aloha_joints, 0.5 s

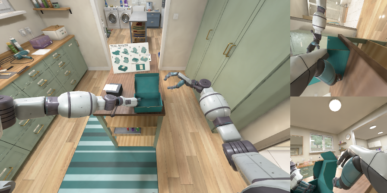R joints 35 28 -14 74 117 -62 -43, 739 -178 1023, -2 88 -48, 71 35 61, 50, tips 22 23 153, 30 93 155, 6 94 154. L joints 75 49 -104 101 -15 -7 28, 682 90 876, 75 -12 -66, 7 99 -10, 4, tips 20 -49 152, 29 -73 154, 6 -74 154. Torso joints 566. Base. Head 0 47. Camera 106 -1 1547, 68 0 -73, 0 -100 0
[1.302, 0.852, -1.822, 1.758, -0.258, -0.121, 0.489, 0.03, 0.020, -0.049, 0.152, 0.029, -0.073, 0.154, 0.006, -0.074, 0.154, 0.619, 0.497, -0.247, 1.285, 2.040, -1.085, -0.744, 0.42, 0.022, 0.023, 0.153, 0.030, 0.093, 0.155, 0.006, 0.094, 0.154, 0.566, 0.000, 0.000, 0.000, 0.001, 0.821]

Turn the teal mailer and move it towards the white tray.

[1.221, 0.854, -1.741, 1.745, -0.326, -0.115, 0.460, 0.00, 0.024, -0.073, 0.143, 0.029, -0.059, 0.148, 0.006, -0.068, 0.151, 0.533, 0.542, -0.203, 1.409, 1.989, -1.158, -1.045, 0.35, 0.022, 0.029, 0.153, 0.030, 0.087, 0.154, 0.006, 0.090, 0.154, 0.565, 0.000, 0.000, 0.000, 0.000, 0.821]
